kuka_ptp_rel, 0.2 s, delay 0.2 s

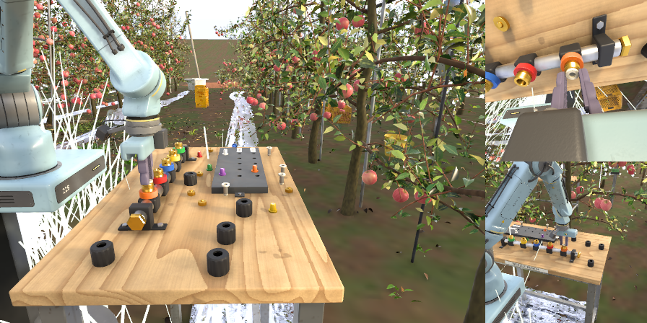R joints 49 33 29 119 -38 40 -10, 450 -198 938, 0 0 -100, -1 -100 0, 18. Torso joints 547. Camera 638 -800 1155, 1 95 -30, 100 -1 0

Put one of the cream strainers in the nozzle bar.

PTP_REL {A1 -0.01, A2 -0.05, A3 -0.08, A4 0.07, A5 -0.02, A6 -0.30, A7 0.17}
GRIP(33.0)
